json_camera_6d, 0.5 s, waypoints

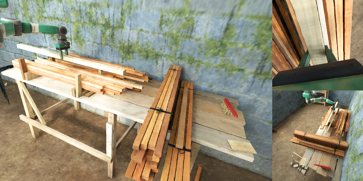R -630 -291 1377, -9 89 46, -41 38 -83, 45. Base. Camera 636, 8 -89 -45
{"arm": {"position": [-0.630, -0.291, 1.377], "rotation": [0.907, 0.260, -0.333, -0.413, 0.384, -0.826], "gripper": 0.045}, "base": [0.000, 0.000, 0.000]}

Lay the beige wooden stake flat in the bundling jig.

{"arm": {"position": [-0.637, -0.201, 1.424], "rotation": [0.902, 0.260, -0.345, -0.424, 0.384, -0.820], "gripper": 0.035}, "base": [0.000, 0.001, 0.000]}
